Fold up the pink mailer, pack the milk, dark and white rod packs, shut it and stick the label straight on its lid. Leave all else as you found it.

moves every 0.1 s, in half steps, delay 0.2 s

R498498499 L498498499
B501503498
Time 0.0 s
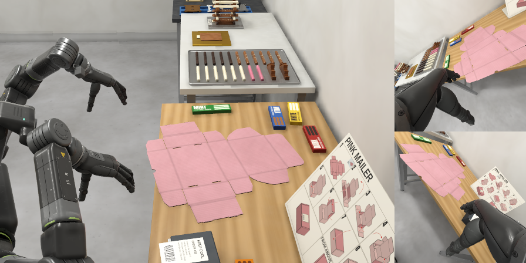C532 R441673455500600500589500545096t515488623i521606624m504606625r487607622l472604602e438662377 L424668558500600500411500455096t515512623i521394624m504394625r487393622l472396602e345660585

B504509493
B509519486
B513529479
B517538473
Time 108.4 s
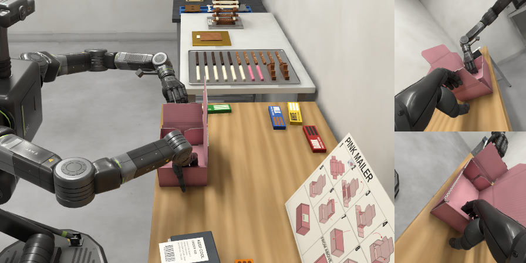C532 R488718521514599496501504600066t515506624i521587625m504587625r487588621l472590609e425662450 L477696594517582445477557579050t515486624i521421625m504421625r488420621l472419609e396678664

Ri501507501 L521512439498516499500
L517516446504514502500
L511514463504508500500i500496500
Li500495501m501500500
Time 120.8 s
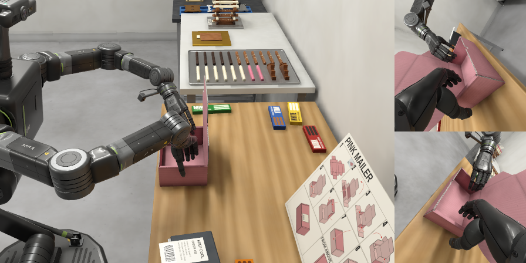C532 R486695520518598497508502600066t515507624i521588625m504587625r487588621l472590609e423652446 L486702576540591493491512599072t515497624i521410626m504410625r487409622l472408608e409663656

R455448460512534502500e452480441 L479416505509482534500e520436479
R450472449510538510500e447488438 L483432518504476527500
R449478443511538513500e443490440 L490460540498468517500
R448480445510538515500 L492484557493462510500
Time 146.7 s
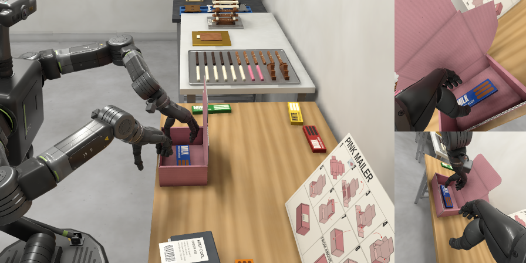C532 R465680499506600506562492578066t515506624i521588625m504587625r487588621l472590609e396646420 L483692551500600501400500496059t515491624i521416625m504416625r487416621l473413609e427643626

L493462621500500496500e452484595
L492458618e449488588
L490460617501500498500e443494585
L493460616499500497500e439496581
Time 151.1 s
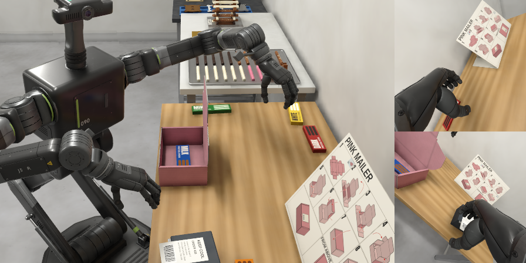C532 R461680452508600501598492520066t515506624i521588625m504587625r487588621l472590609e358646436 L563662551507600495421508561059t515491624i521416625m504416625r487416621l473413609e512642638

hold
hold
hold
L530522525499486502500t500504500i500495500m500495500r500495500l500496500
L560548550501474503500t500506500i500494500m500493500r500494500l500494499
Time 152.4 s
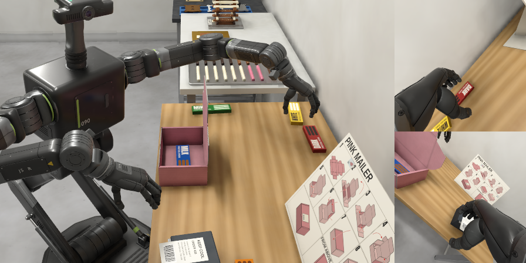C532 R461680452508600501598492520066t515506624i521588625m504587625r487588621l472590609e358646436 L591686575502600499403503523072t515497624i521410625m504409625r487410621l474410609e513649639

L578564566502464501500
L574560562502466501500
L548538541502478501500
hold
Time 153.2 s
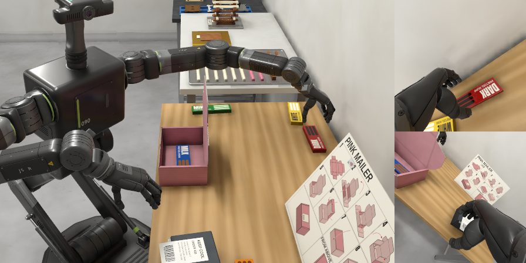C532 R461680452508600501598492520066t515506624i521588625m504587625r487588621l472590609e357646436 L609701590500600500400500495072t515497624i521410625m504409625r487410621l474410609e516653630

hold
L497498496
hold
hold
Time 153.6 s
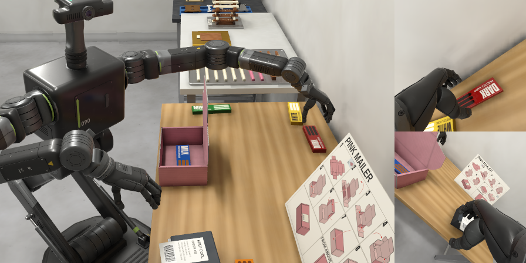C532 R461680452508600501598492520066t515506624i521588625m504587625r487588621l472590609e358646436 L609701590500600500400500495072t515497624i521410625m504409625r487410621l474410609e516653630

hold
L498526490t500497500i500503500m500503500r500504500l499502500
L500552482500502500500t500495500i500505500m500505500r500506500l499503500
L501570480i500505500l499502500
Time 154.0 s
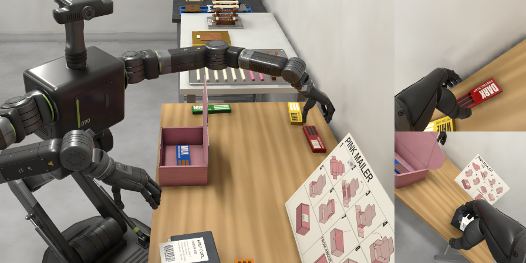C532 R461680452508600501598492520066t515506624i521588625m504587625r487588621l472590609e358646436 L609702589500600500400500495071t515496624i521411625m504410625r487410621l473411609e517653629

L502564488500502500500t500499500i500501500m500501500l499499499
L498556495t501490500i500505500m500503500
L496544498t500498500i500501500m500502500l499495498
L497524501t500492500i500505500m500503500l499497498
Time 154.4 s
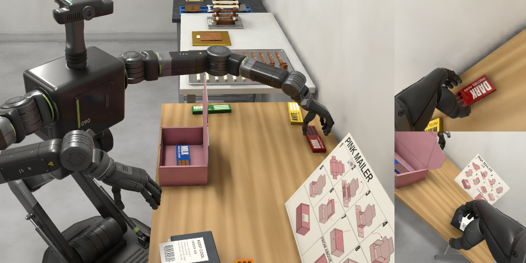C532 R461680452508600501598492520066t515506624i521588625m504587625r487588621l472590609e358646436 L610717586500600500400500497058t515489625i521417625m504415625r487416621l473417611e517659626

Lt500503500i500499500m500501500
hold
Lt500504500
hold
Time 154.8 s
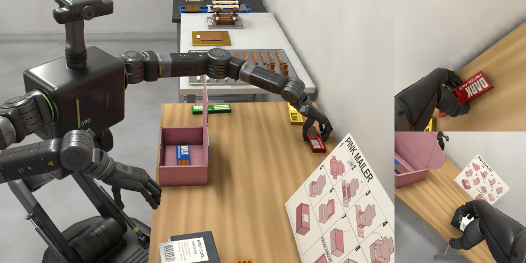C532 R461680452508600501598492520066t515506624i521588625m504587625r487588621l472590609e358646436 L610719586500600500400500497057t515488625i521417625m504416625r487416621l474417611e517660626

hold
hold
L496496503
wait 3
L498496499t500497500i500503500m500503500r500503500l499495498
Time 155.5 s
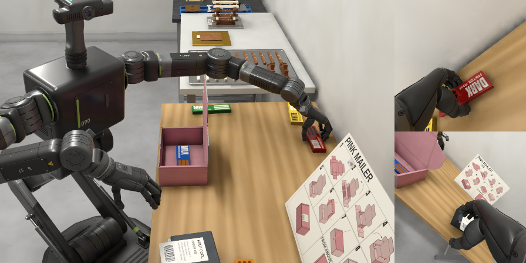C532 R461680452508600501598492520066t515506624i521588625m504587625r487588621l472590609e358646436 L610719587500600500400500497059t515490625i521416625m504416625r487416621l474417611e517660626

Lt500495500i500505500m500505500r500505500l499497498
Li500505500r500505500l499497498
Lt500495500i500505500m500505500r500505500
Lt500496500i500505500m500505500r500505500l499497498
Lt500496500i500505500m500505500r500505500l499497498
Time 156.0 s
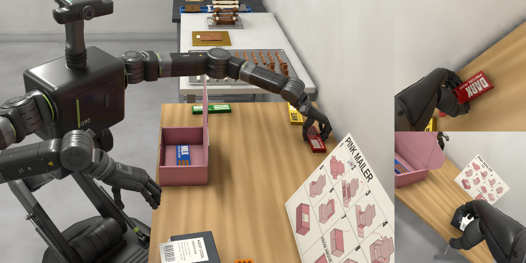C532 R461680452508600501598492520066t515506624i521588625m504587625r487588621l472590609e358646436 L610719586500600500400500497049t515485625i521422625m504422625r487421621l474417611e517660626

Lt500501500i501500500m500499500r500505500l499492498
Lt500495499i500501500m500499500
Lt500490499i500503500m500501500r501500500
Lt500491499r500501500
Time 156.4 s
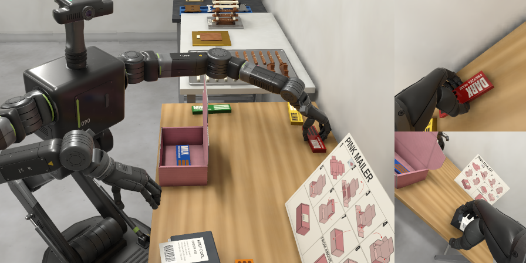C532 R461680452508600501598492520066t515506624i521588625m504587625r487588621l472590609e358646436 L610719586500600500400500497047t515485625i521424625m504423625r487425621l473412610e517660626

Lt500491499i500505499m500503500
Li500506499m500503499
hold
Lt500491499
Lr501502500
hold
L496490503
L495476504500502500500
L496454507498504499500e498478512
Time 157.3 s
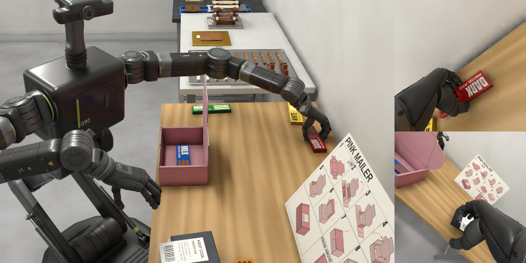C532 R461680452508600501598492520066t515506624i521588625m504587625r487588621l472590609e358646436 L610719586500600500400500497044t516483624i521424625m504424625r488425622l472409609e517660626

L495434504
L496420503
L496414498
L484414487501506498500
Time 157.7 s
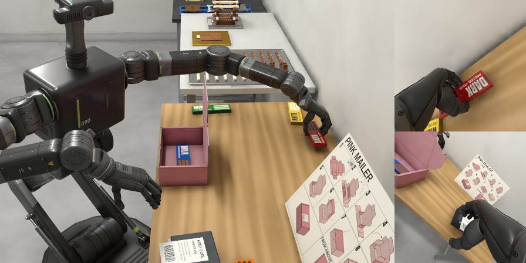C532 R461680452508600501598492520066t515506624i521588625m504587625r487588621l472590609e358646436 L609710587500600499400500499044t516483625i521424625m504424625r488425622l472409609e517655629

L458414469501516498500
L436416455499524497500
L426414447499528497500
L426416447499530497500e489476526
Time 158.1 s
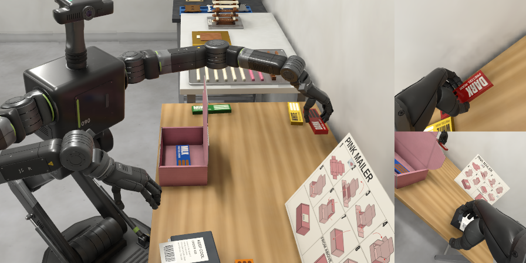C532 R461680452508600501598492520066t515506624i521588625m504587625r487588621l472590609e358646436 L605694584501600500400501505044t516483625i521424625m504425625r488425622l472409609e515651633

L425414445499530497500e491474518
L427416445499530497500e490474515
L425414445497530496500
L426418447499530497500
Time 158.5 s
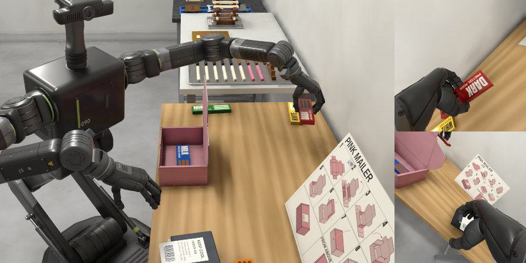C532 R461680452508600501598492520066t515506624i521588625m504587625r487588621l472590609e358646436 L591679574503600499403503524044t516483625i521424625m504425625r488425622l472409609e513646638

L426418447499528497500
L429416446499528497500
L429416446497528496500
L429416446498530499500
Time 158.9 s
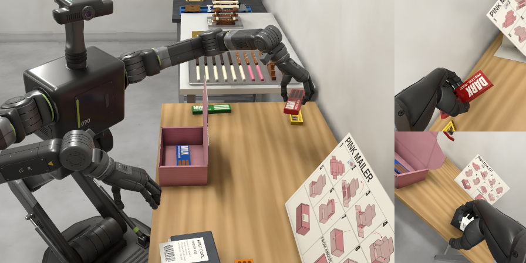C532 R461680452508600501598492520066t515506624i521588625m504587625r487588621l472590609e358646436 L576661562506600497411506544044t516483625i521424625m504425625r488425622l472409609e513642637

L426416447499530497500m501502500r499502499e501464476
L441432457499524497500
L467460478
hold
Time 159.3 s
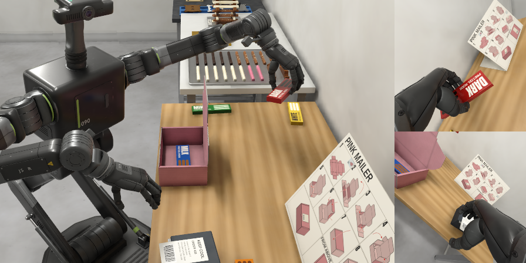C532 R461680452508600501598492520066t515506624i521588625m504587625r487588621l472590609e358646436 L563646551507600495421509561044t516483625i521424625m504425625r487426621l472409609e513636633

hold
L499498502
hold
B497497506
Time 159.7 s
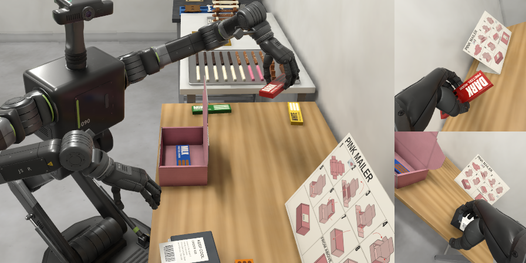C532 R461680452508600501598492520066t515506624i521588625m504587625r487588621l472590609e358646436 L562644551507600495422509562044t516483625i521424625m504425625r487426621l472409609e513635633

B492493517
B486487531
B481482542
B477477553
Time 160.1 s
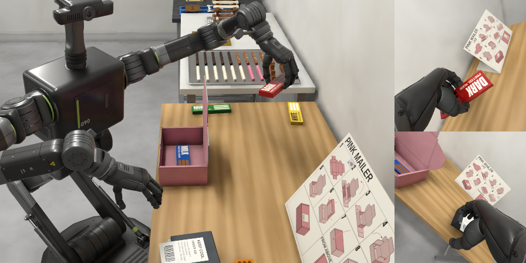C532 R463680454508600501597492523066t515506624i521588625m504587625r487588621l472590609e359646434 L560645556507600495420508559044t516483625i521424625m504425625r487426621l472409609e506635638

B473474562
B470470571
B467467576
B466465579
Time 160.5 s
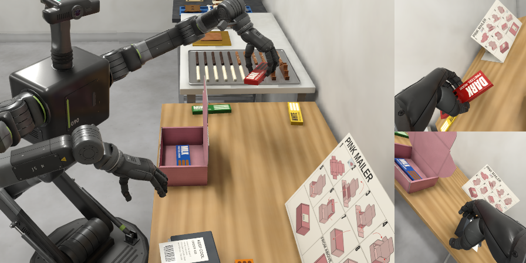C532 R465680465508600502592492539066t515506624i521588625m504587625r487588621l472590609e368646428 L546644581508600496411509545044t516483625i521424625m504425625r487426621l472409609e477635654

B466465580
B467466578
B468468575
B469469572
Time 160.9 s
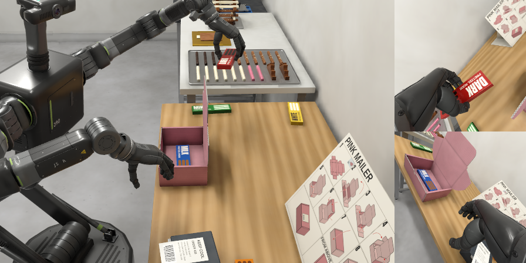C532 R467679482507600504579492561066t515506624i521588625m504587625r487588621l472590609e381646422 L515644614509600498403509521044t516483625i521424625m504425625r487426621l472409609e436635667

B473473564
B476476556
B481482544
B485486533
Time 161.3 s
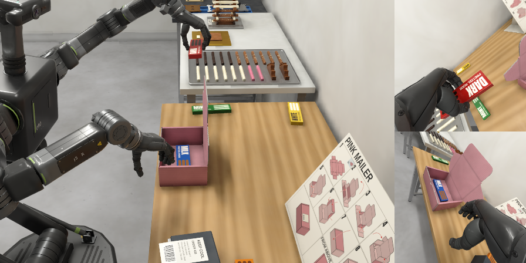C532 R466680494506600506567492573066t515506624i521588625m504587625r487588621l472590609e393646420 L490644632509600500400509504044t516483625i521424625m504425625r487426621l472409609e400636671

B491492521
hold
hold
hold
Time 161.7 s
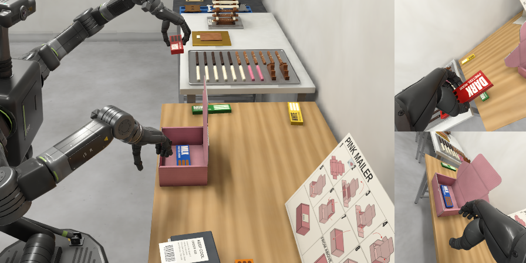C532 R465680499506600506561492579066t515506624i521588625m504587625r487588621l472590609e397646420 L477644639509600501401509496044t516483625i521424625m504425625r487426621l472409609e387636670

hold
hold
L496498491
L500516457
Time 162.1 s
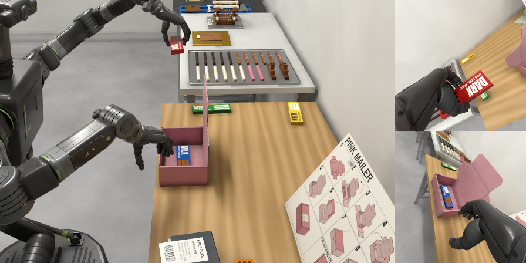C532 R465680500506600506561492579066t515506624i521588625m504587625r487588621l472590609e397646420 L478645640509600501400509496044t516483625i521424625m504425625r487426621l472409609e387635670

L505538419501500503500
L507550393500500504500
L506550390
L504548389499500502500e545496467
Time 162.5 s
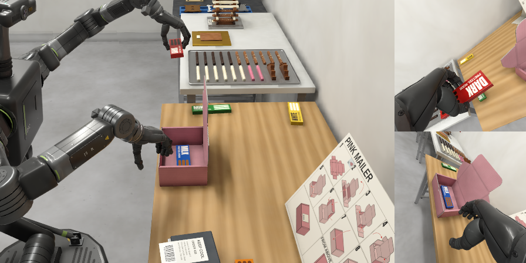C532 R465680499506600506561492579066t515506624i521588625m504587625r487588621l472590609e397646420 L478649630508600501400508496044t516483625i521424625m504425625r487426621l472409609e392636668

L503548388501500503500e547492462
L504548389e553492456
L505548392498500504500e557500449
L505550392498500504500e557500444
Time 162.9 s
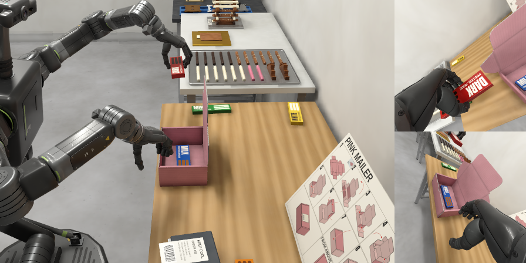C532 R465680499506600506561492579066t515506624i521588625m504587625r487588621l472590609e397646420 L480659609506600501400506495044t516483625i521424625m504425625r487426621l472409609e401635661

L504550394
L503550391499500502500
L505550392499498502500
L505550392501498503500
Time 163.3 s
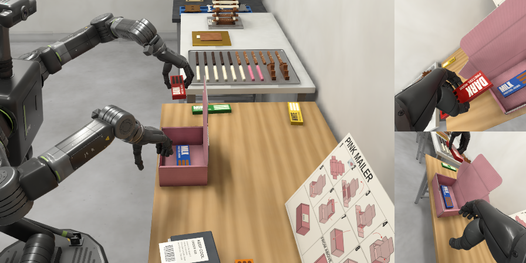C532 R465680499506600506561492579066t515506624i521588625m504587625r487588621l472590609e397646420 L481671585503600500400503495044t516483625i521424625m504425625r487426621l472409609e412636650

L505548392501500503500e551510416
L504548394499500502500e546510413
L505552396498500504500e540516415
L507560413e534526423
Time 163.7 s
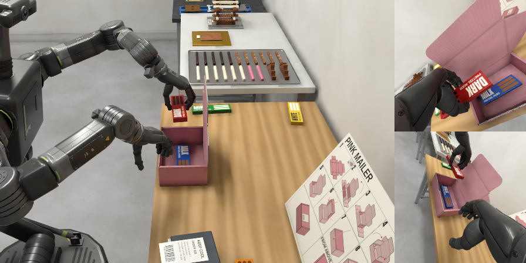C532 R465680499506600506561492579066t515506624i521588625m504587625r487588621l472590609e397646420 L483681564501600501400501495044t516483625i521424625m504425625r487426621l472409609e422638634

L508568434t499491499m499502500r501501500e527534437
L510576464e517540464
L509576487e511540479
R498498504 L509566500
